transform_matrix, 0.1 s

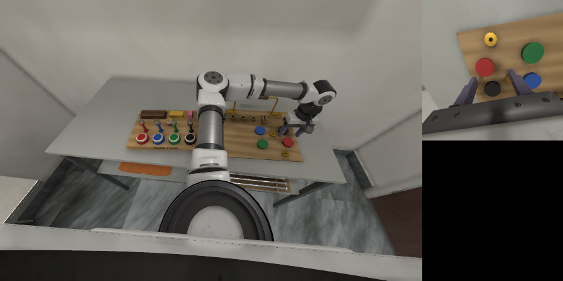R 652 -328 76, -1 0 -100, -6 100 0, 68. Base. Head 4 56. Camera 241 5 597, 56 4 -83, 7 -100 0
matrix: -0.998 -0.059 -0.007 0.652 -0.059 0.998 0.003 -0.328 0.006 0.003 -1.000 0.076; gripper: 0.068
base: 0.000 0.000 0.000
head: 0.068 0.977

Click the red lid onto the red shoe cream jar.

matrix: -0.998 -0.058 -0.005 0.647 -0.058 0.998 -0.002 -0.346 0.005 -0.002 -1.000 0.059
